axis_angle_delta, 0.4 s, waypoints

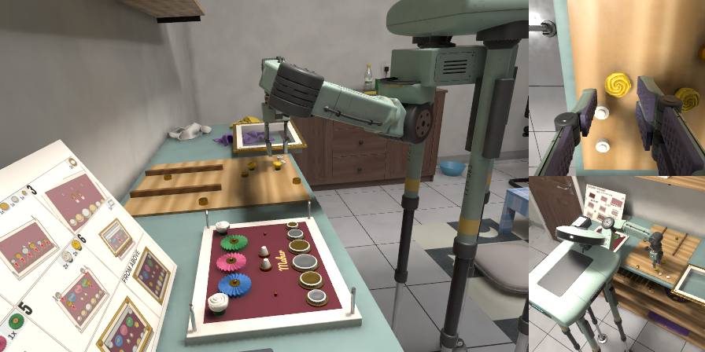R 535 -211 79, 0 0 -100, 100 0 0, 38. Base. Camera 661 844 383, -7 -93 -35, -99 10 -5

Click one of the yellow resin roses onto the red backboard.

position: 0.2 0.0 -4.5; rotation: -0.76 -0.15 -0.63 0.8
base: 0.0 0.0 0.0
